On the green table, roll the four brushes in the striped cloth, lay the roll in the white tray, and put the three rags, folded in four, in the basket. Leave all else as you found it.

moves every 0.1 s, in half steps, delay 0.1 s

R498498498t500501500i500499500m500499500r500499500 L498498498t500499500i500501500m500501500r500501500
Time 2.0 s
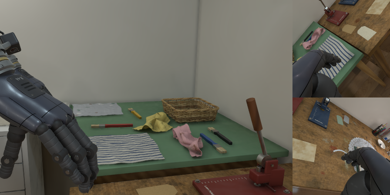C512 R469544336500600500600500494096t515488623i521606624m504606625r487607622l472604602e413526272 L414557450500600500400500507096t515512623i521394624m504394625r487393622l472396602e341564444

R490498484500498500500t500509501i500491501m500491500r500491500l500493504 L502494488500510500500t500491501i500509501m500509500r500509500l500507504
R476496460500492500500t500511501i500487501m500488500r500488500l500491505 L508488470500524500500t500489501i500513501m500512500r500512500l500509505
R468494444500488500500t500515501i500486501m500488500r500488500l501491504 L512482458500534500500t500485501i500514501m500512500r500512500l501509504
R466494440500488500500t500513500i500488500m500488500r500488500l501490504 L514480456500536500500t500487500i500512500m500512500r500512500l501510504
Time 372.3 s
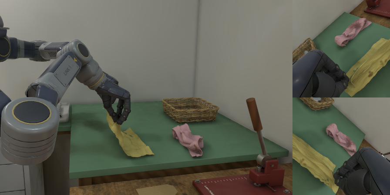C512 R478561455505599510589491545000t516543623i522552626m503547626r487547622l473549609e451539364 L465562504509599493401508492000t517457621i522451625m505456624r487454621l472451609e380516562

R478512494 L478512494
L492504498
R498500498500500502500 L498500500500500502500
hold
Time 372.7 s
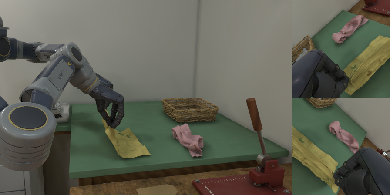C512 R474564455504599510589492545000t516543623i522552626m503547626r487547622l473549609e449542363 L461564503508599493401508492000t517457621i522451625m505456624r487454621l472451609e377518563

hold
hold
hold
hold
R498516500 L496516502
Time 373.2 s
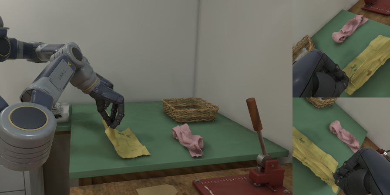C512 R474564455503599510589493545000t516543623i522552626m503547626r487547622l473549609e449542363 L461564503508599493401507492000t517457621i522451625m505456624r487454621l472451609e377518563

R498532504e494510498 L496530504
R504534508 L502534508
R512528510 L512530512
R520524512 L520524514
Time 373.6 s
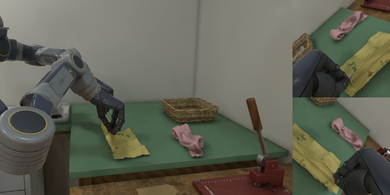C512 R474570456503599510589493545000t516543623i522552626m503547626r487547622l473549609e448544363 L462570504508599493401507492000t517457621i522451625m505456624r487454621l472451609e375521562

R524520512498500500500 L524518514
R524516512498500502500 L524516514502500502500
R524516510 L524516514e518496498
R526518510 L524518512500500502500
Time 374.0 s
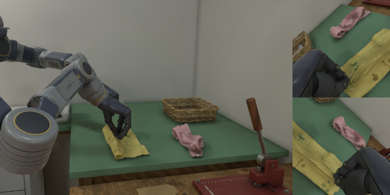C512 R480575459502600509589494545000t516543623i522552626m503547626r487547622l473549609e448545366 L467575508506600494400506492000t517457621i522451625m505456624r487454621l472451609e378523562

R526522510 L524522512
R526524512 L526524512
R526524510500500500500 L526524514
R526524510e506496512 L524522512
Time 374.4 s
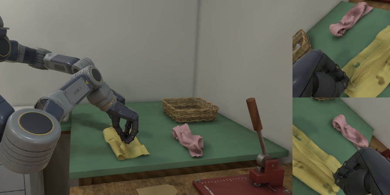C512 R485579462502600509589495545000t516543623i522552626m503547626r487547622l473549609e449546368 L472580510506600493400505492000t517457621i522451625m505456624r487454621l472451609e380524561

R524522508500500502500 L522520510
R522520506498500502500 L522520508502500502500
R520518506 L520520508
R514512504500500500500 L512512506
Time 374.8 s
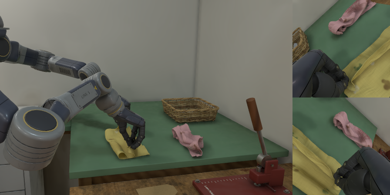C512 R490584464500600508589496545000t516543623i522552626m503547626r487547622l473549609e449545370 L477584512504600494400504492000t517457621i522451625m505456624r487454621l472451609e383527560

L504504502500500500500
L500498500
hold
hold
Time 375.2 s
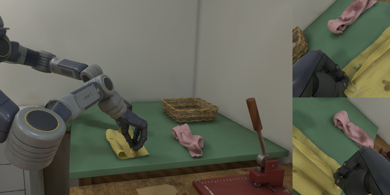C512 R491586464500600508589496545000t516543623i522552626m503547626r487547622l473549609e449546371 L478586513504600493400504492000t517457621i522451625m505456624r487454621l472451609e384528559

R518504506 L512502506
R536510514 L522508512e516496496
R538514514 L524514512e518500494
R532514510 L518514510e514504494
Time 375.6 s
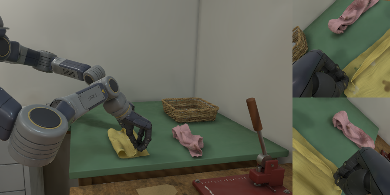C512 R496587467500600508589496545000t516544623i522552626m503547626r487547622l473549609e450545374 L481587515504600493400504492000t517457621i522451625m505456624r487454621l472451609e386527559

R518508506 L508508504e510504496
R506500500
L500498500
hold
